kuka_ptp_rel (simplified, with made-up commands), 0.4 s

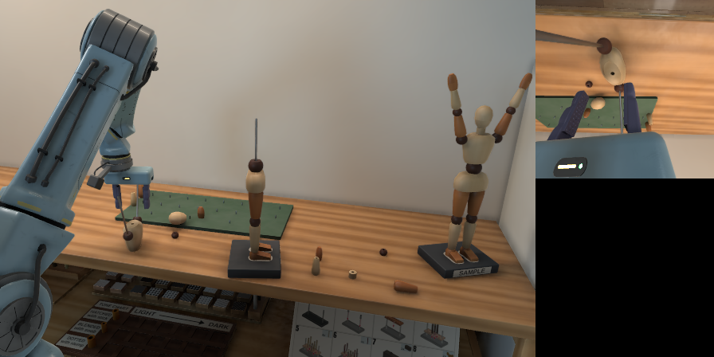R joints 12 41 40 99 -49 61 11, 566 130 119, 0 -1 -100, -25 97 0, 55. Torso joints 468. Camera -297 -430 541, 91 22 -34, 24 -97 2

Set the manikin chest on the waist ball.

PTP_REL {A1 -1.01, A2 1.89, A3 -1.22, A4 1.01, A5 -0.72, A6 -3.39, A7 2.16}
